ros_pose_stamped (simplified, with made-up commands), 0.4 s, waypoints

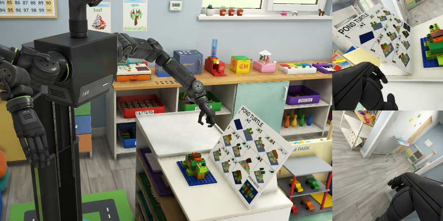R 277 -440 421, -1 0 -100, 92 -39 0, 81, tips 13 -10 103, 18 89 104, 3 90 105, -11 90 102, -24 88 86. L 367 551 116, -2 -13 -99, -99 13 0, 15, tips 14 -21 91, 14 -58 92, 6 -37 63, -9 -33 56, -18 -33 50. Base. Camera 926 -1015 910, -41 82 -40, 88 47 5
right_pose: {position: {x: 0.2766, y: -0.4403, z: 0.4207}, orientation: {x: -0.833, y: -0.553, z: 0.002, w: 0.001}}
right_gripper: {position: 0.0806}
right_thumb: {thumb_x: 0.0126, thumb_y: -0.0104, thumb_z: 0.1033}
right_index: {index_x: 0.0177, index_y: 0.0890, index_z: 0.1043}
right_middle: {middle_x: 0.0033, middle_y: 0.0896, middle_z: 0.1053}
right_ring: {ring_x: -0.0105, ring_y: 0.0899, ring_z: 0.1022}
right_little: {little_x: -0.0236, little_y: 0.0879, little_z: 0.0857}
left_pose: {position: {x: 0.3669, y: 0.5506, z: 0.1165}, orientation: {x: 0.658, y: -0.751, z: 0.042, w: 0.049}}
left_gripper: {position: 0.0145}
left_thumb: {thumb_x: 0.0136, thumb_y: -0.0205, thumb_z: 0.0907}
left_index: {index_x: 0.0144, index_y: -0.0582, index_z: 0.0919}
left_middle: {middle_x: 0.0056, middle_y: -0.0371, middle_z: 0.0625}
left_ring: {ring_x: -0.0086, ring_y: -0.0334, ring_z: 0.0557}
left_little: {little_x: -0.0176, little_y: -0.0325, little_z: 0.0501}
base: {forward: 0.0000, left: 0.0000, turn_left: 0.000}

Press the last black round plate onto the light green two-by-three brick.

right_pose: {position: {x: 0.2770, y: -0.4404, z: 0.4206}, orientation: {x: -0.833, y: -0.553, z: 0.003, w: 0.002}}
right_thumb: {thumb_x: 0.0125, thumb_y: -0.0103, thumb_z: 0.1033}
left_pose: {position: {x: 0.4277, y: 0.6220, z: 0.0861}, orientation: {x: 0.795, y: -0.607, z: 0.013, w: 0.012}}
left_gripper: {position: 0.0147}
left_thumb: {thumb_x: 0.0136, thumb_y: -0.0203, thumb_z: 0.0907}
left_index: {index_x: 0.0145, index_y: -0.0581, index_z: 0.0919}
left_middle: {middle_x: 0.0056, middle_y: -0.0366, middle_z: 0.0624}
left_ring: {ring_x: -0.0088, ring_y: -0.0335, ring_z: 0.0552}
left_little: {little_x: -0.0181, little_y: -0.0326, little_z: 0.0501}
